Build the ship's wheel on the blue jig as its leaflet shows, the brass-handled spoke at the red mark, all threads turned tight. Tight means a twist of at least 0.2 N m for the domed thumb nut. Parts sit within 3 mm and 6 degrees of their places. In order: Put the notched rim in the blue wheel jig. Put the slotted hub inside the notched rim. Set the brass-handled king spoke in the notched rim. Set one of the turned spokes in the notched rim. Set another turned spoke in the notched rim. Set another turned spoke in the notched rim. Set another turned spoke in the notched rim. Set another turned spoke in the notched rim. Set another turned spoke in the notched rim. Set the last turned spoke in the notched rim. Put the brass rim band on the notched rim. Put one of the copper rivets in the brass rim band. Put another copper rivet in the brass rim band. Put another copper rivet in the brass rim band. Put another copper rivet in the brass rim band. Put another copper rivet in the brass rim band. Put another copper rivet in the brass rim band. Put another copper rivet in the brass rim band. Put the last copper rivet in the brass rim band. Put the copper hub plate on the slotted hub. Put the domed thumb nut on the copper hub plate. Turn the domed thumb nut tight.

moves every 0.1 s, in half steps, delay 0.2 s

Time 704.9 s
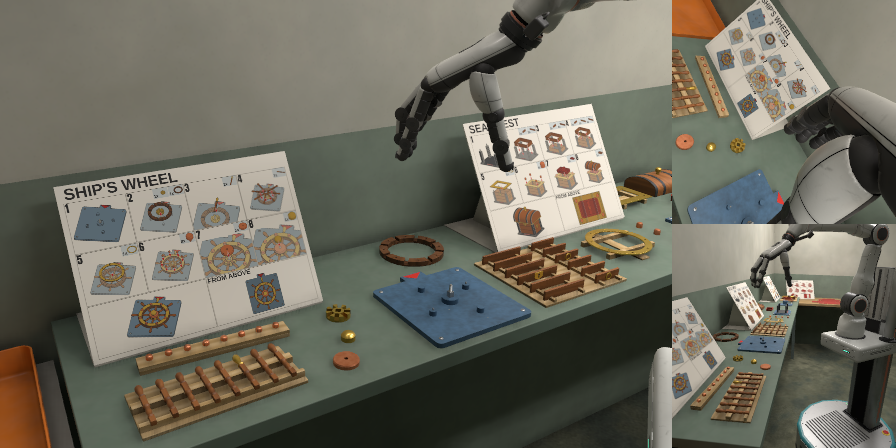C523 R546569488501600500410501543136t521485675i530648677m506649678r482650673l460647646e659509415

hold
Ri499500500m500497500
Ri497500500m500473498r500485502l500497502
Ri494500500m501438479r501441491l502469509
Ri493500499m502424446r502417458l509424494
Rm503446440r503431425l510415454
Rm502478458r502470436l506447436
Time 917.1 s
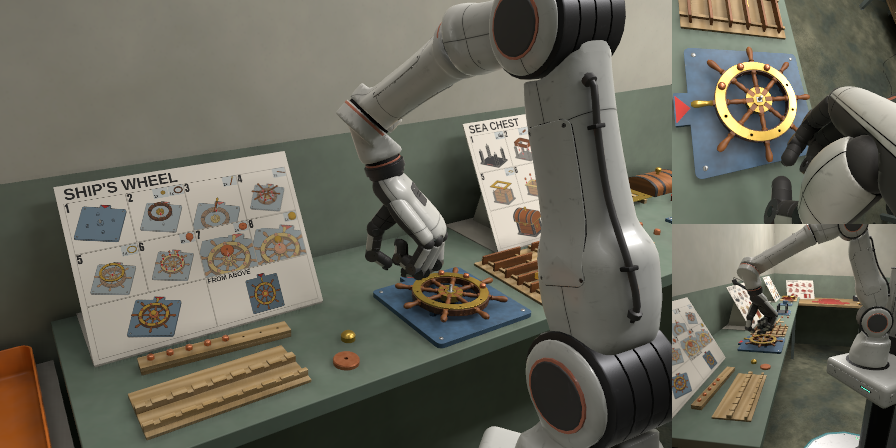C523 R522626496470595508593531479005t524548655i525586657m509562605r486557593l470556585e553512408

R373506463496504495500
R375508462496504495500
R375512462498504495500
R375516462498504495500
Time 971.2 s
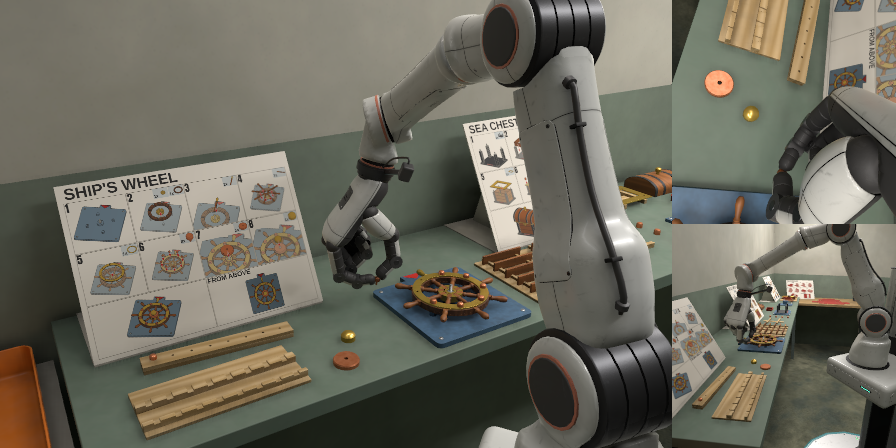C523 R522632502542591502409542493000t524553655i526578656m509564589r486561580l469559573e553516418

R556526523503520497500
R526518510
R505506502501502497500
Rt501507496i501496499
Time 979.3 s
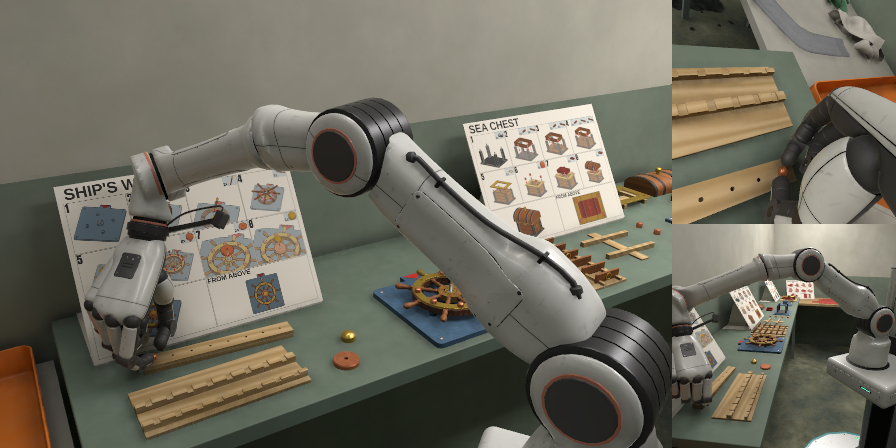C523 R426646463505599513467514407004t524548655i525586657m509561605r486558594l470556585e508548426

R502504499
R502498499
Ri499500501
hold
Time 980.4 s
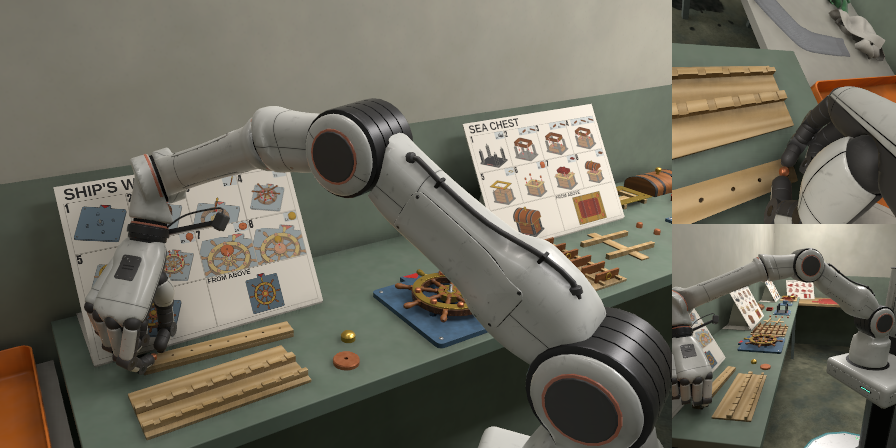C523 R426646463505599513467514407003t524549655i525584657m509561605r486558594l470556585e507548426

Rt500503500i501495500
Rt500503500i500499500
Rt500500499i500499499
Rt501502498i501497498m500500498r500500498l500500498
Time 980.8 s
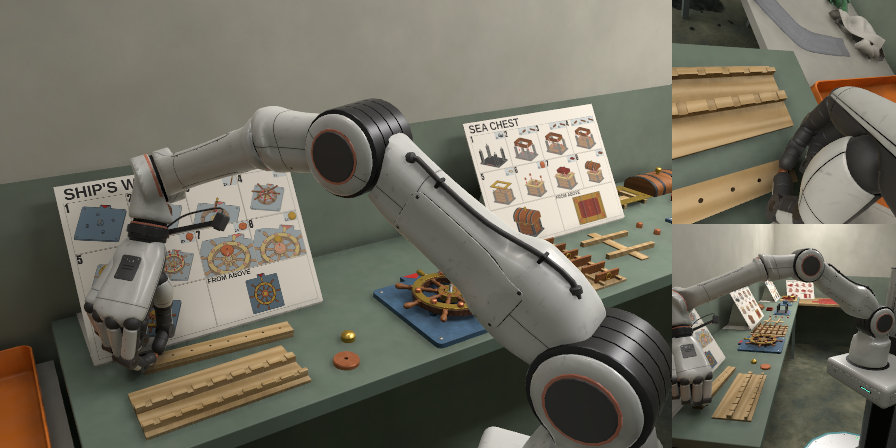C523 R426646463505599513467514407000t524553655i526579657m509561605r486558594l470556585e507548426

Ri501496498m500500496r500500496l500500496
Rt501503498i501496498m500500495
Ri500496498m500500495r499500496l501501496
Rt500504498i500495498m500500495r499500496l501501497
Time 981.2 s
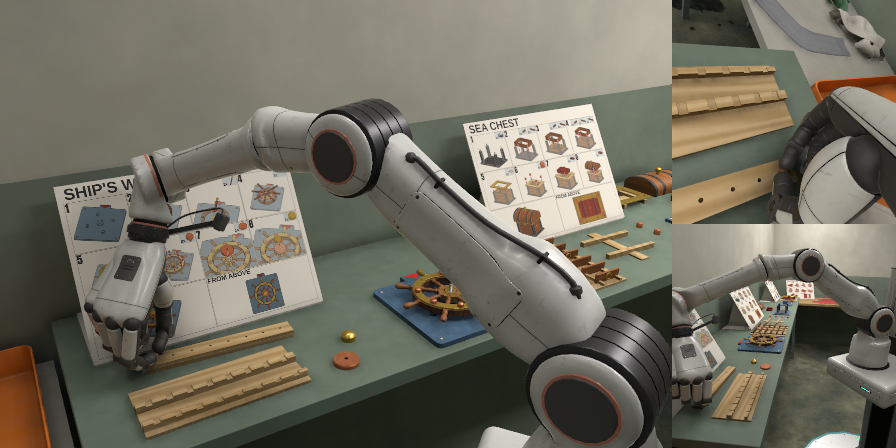C523 R426647463505599513467514407000t524553654i526579656m509562602r486557591l470556582e507548426

Rt501505498m500500496r500500496l501501497
Rt501506498i501495498m500500496r500501496l500501497
R502496499504500500500m500500496r500501496l500501497
R501496497510500498500t501506497i501495498m500500496r500501496l500501497
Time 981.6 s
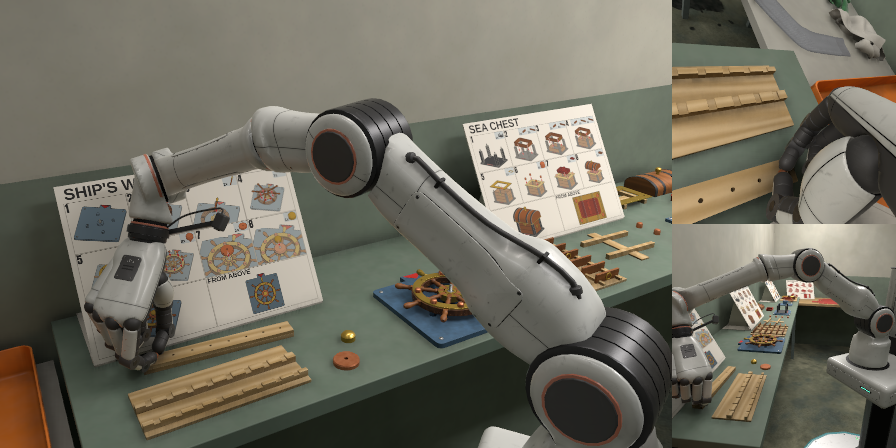C523 R426647463505599513467514407000t524553654i526578656m509562597r486557587l470557578e507548426

R500494496513500494500m500501496r500501496l500501497
R500494496514500496500
R500494496514500496500m500502498r499502498l500501498
R500494496515500495500
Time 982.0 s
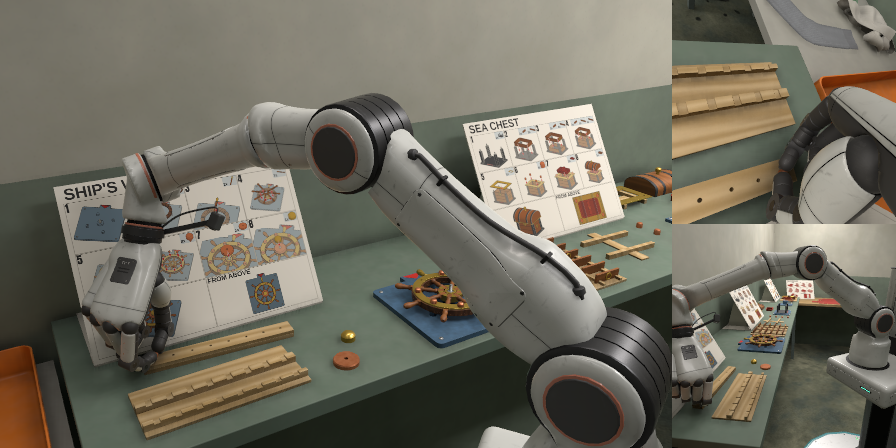C523 R426646463507598520467522408000t524553655i526578656m509562591r486559582l469559574e507546424

R499490494517500494500
R502484495517502494500m500500499r500501499
R508470499511504495500
R521452508505510498500
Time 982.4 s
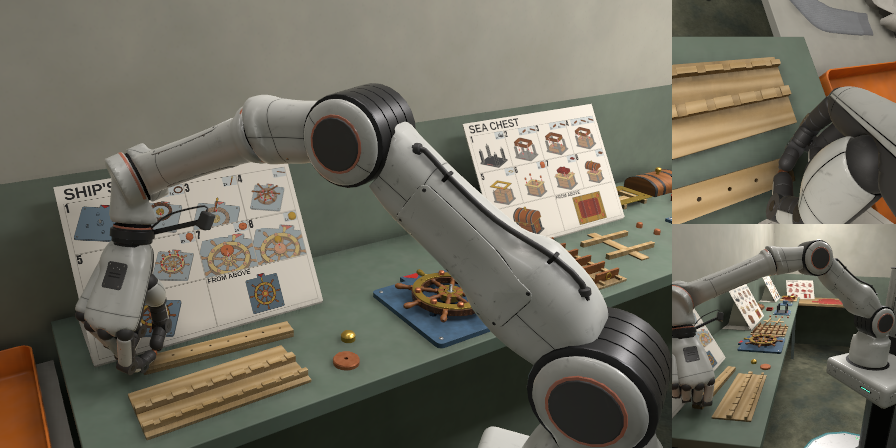C523 R426644463511594532468534411000t524553655i526578656m509564589r486560580l469559572e507542420

R550446523502526499500
R580446541500544500500
R600454551500554500500
R608464554500558500500
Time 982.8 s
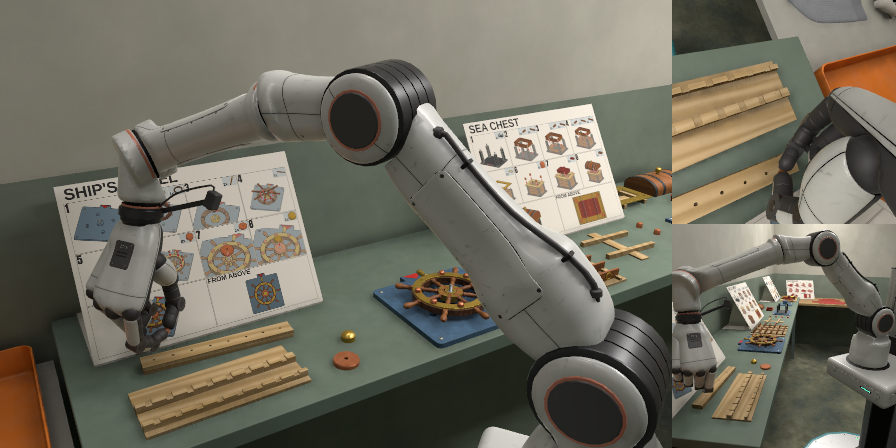C523 R434635467518592534456539419000t524553655i526578656m509564589r486561580l469559572e512535417

R613474554499560498500
R613480556501560497500
R614486558501560497500
R612488557501560497500
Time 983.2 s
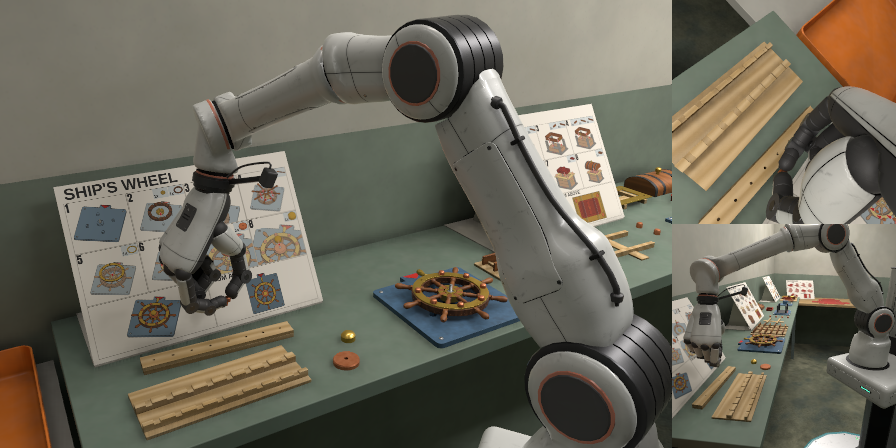C523 R458628478531592523425538446000t524553655i526578656m509564589r486561580l469559572e528524417

R614492558500562496500
R614494558500560496500
R618498561502560495500
R619500558502560495500
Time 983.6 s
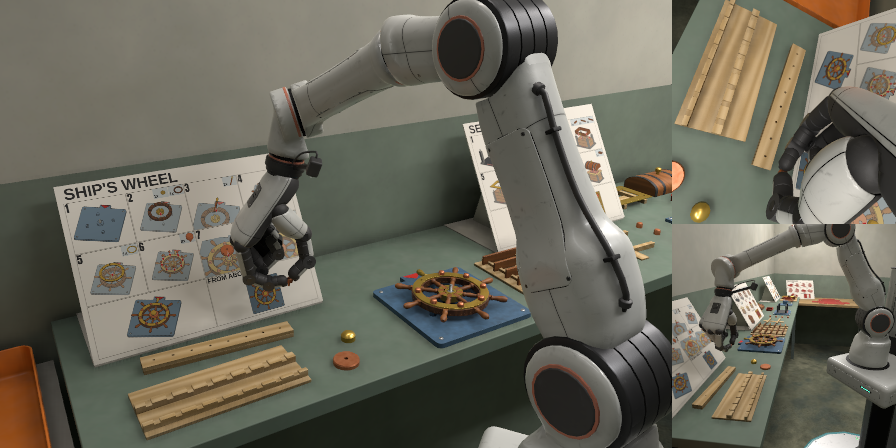C523 R483626490539592505409539486000t524553655i526578656m509564589r486561580l469559572e541518416

R618504556501560497500
R617506559501560497500
R617512559500560496500
R616516557500560496500
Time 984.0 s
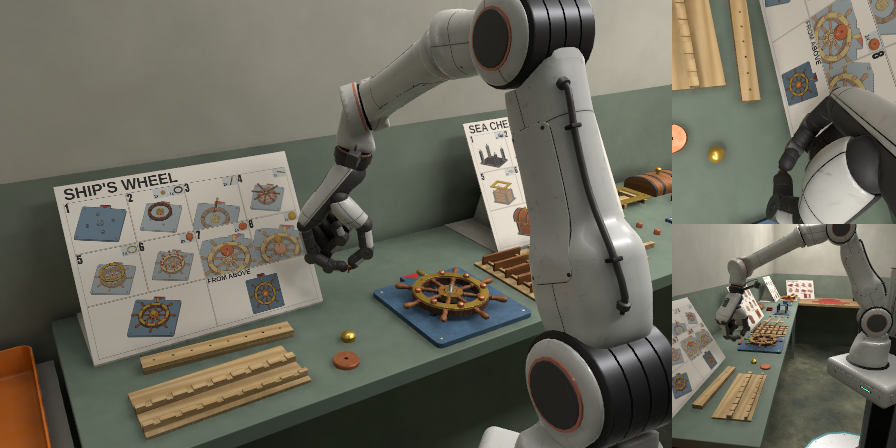C523 R506626501539591488412541524000t524553655i526578656m509564589r486561580l469559572e551516417

R613524554500556496500
R605530551500552496500
R576536536500536496500
R543536522503520497500
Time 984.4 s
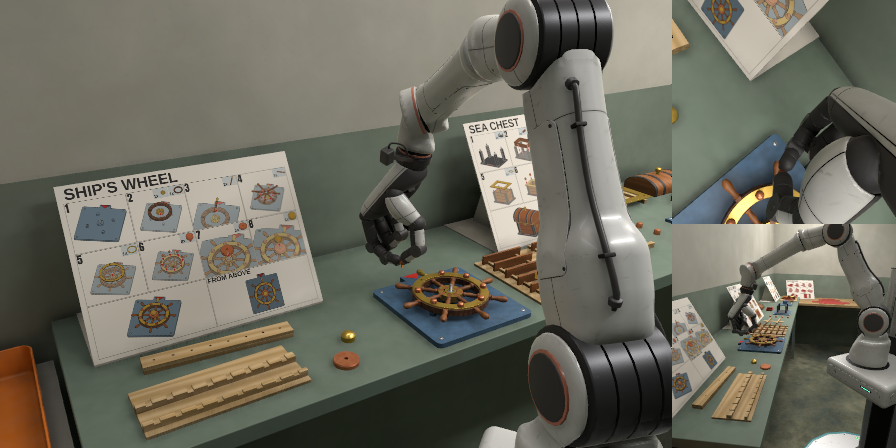C523 R534631514529590468436543564000t524553655i526578656m509564589r486561580l469559572e558518422

R518524510503508497500
hold
hold
hold
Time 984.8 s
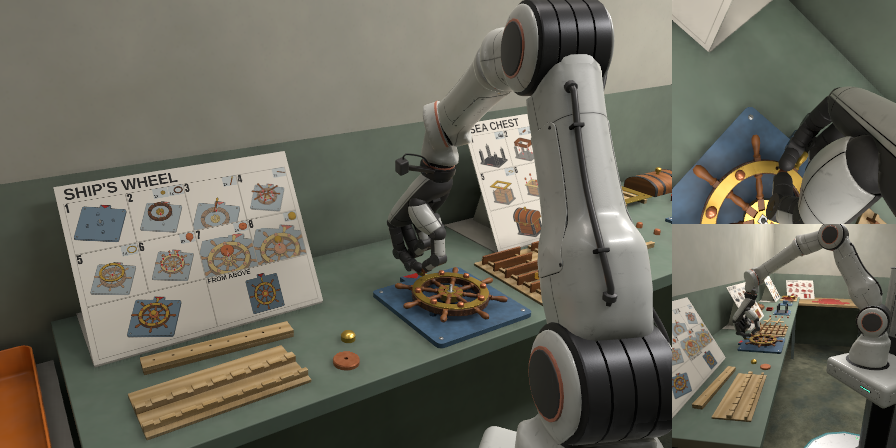C523 R543637519525590464447544573000t524553655i526578656m509564589r486561580l469559572e561520428

Rt502507496
hold
R498498496
hold
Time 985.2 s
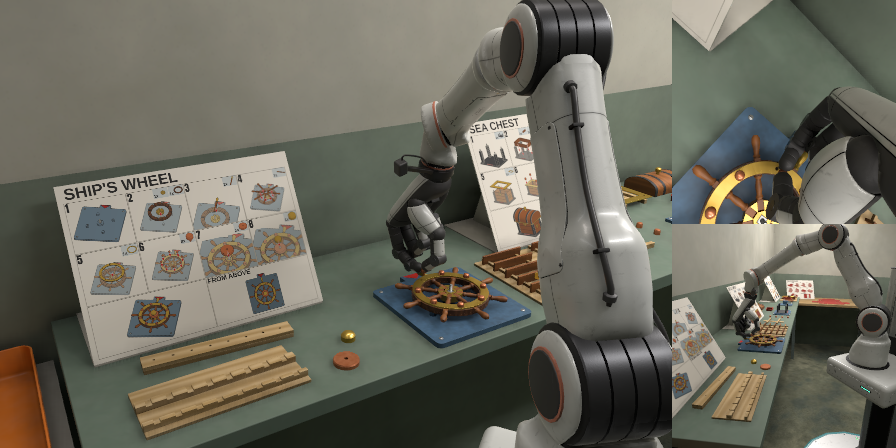C523 R543637519526590465447544572000t525553655i526578656m509564589r486561580l469559572e560520427

R498498496
hold
hold
hold
R500500500
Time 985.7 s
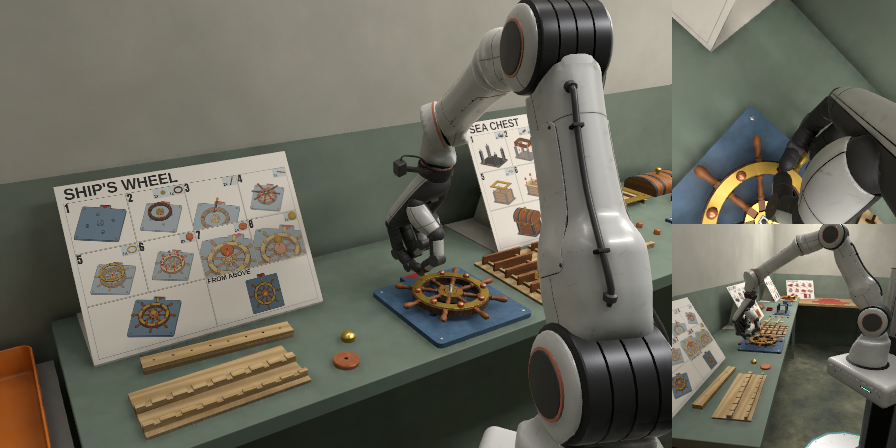C523 R542637518526590465447544572000t525553655i526578656m509564589r486561580l469559572e560520427

R498504501
R496508502
R497508499
R499506498
R501504497
